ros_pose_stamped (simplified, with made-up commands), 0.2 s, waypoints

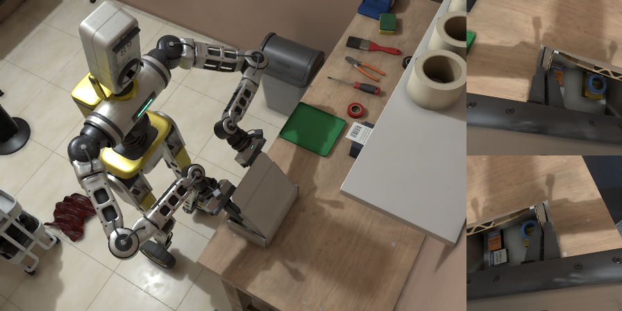R 498 -98 136, 77 -3 -64, -6 -100 -2, 2. L 498 105 136, 77 3 -64, 5 -100 1, 2. Base. Camera 901 -566 1560, -33 39 -86, 85 52 -9
right_pose: {position: {x: 0.4981, y: -0.0978, z: 0.1361}, orientation: {x: 0.904, y: -0.031, z: 0.427, w: 0.004}}
right_gripper: {position: 0.0025}
left_pose: {position: {x: 0.4981, y: 0.1045, z: 0.1360}, orientation: {x: -0.906, y: -0.023, z: -0.423, w: 0.005}}
left_gripper: {position: 0.0024}
base: {forward: 0.0000, left: 0.0000, turn_left: 0.000}

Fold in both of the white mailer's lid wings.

right_pose: {position: {x: 0.4879, y: -0.0972, z: 0.1060}, orientation: {x: 0.861, y: -0.027, z: 0.508, w: 0.014}}
right_gripper: {position: 0.0004}
left_pose: {position: {x: 0.4879, y: 0.1046, z: 0.1059}, orientation: {x: -0.861, y: -0.021, z: -0.507, w: 0.014}}
left_gripper: {position: 0.0000}
base: {forward: 0.0001, left: 0.0000, turn_left: 0.000}
